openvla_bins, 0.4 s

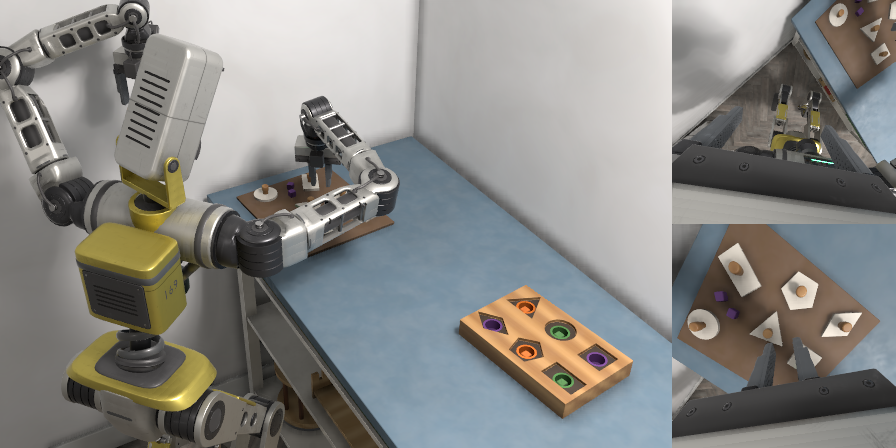R -37 -107 2078, 3 73 69, 99 8 -13, 26. L -409 -264 1832, 1 82 58, 92 21 -32, 110. Base. Camera 1214, -1 -82 -58

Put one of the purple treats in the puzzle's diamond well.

83 98 179 134 145 139 59 128 128 128 128 128 128 255 128 128 128
